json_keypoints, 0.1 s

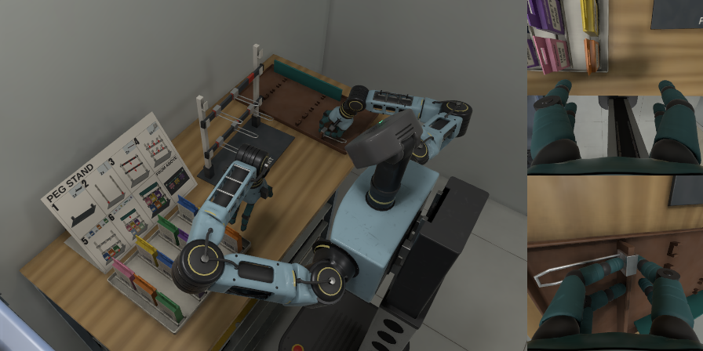R 403 -457 809, 37 -1 -93, 93 -2 38, 8, tips 19 3 122, 19 27 134, -19 43 131, -19 7 118. L 366 85 974, 6 -5 -100, 2 -100 5, 112, tips 19 66 131, 19 -66 131, -19 -66 131, -19 66 131. Base. Camera -84 669 2015, 36 -52 -77, -82 -58 0
{"right": {"points": [357.5, -455.4, 919.9, 389.4, -456.5, 803.3, 415.6, -457.0, 813.9], "thumb": [18.9, 2.9, 122.1], "index": [18.6, 27.4, 134.5], "middle": [-18.6, 42.8, 131.1], "ring": [-18.6, 7.1, 118.4]}, "left": {"points": [358.8, 91.8, 1093.9, 366.9, 19.6, 977.9, 364.8, 151.1, 970.7], "thumb": [18.6, 66.1, 131.0], "index": [18.6, -66.1, 131.0], "middle": [-18.6, -66.1, 131.0], "ring": [-18.6, 66.1, 131.0]}, "base": [0.0, 0.0, 0.000]}

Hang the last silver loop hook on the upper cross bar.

{"right": {"points": [356.9, -455.2, 922.1, 392.5, -456.4, 807.1, 411.0, -456.8, 814.6], "thumb": [18.9, 4.6, 121.1], "index": [18.6, 15.4, 132.9], "middle": [-18.6, 42.9, 131.1], "ring": [-18.6, 7.3, 118.3]}, "left": {"points": [358.7, 91.8, 1094.0, 366.7, 19.5, 978.0, 364.6, 151.0, 970.8]}}
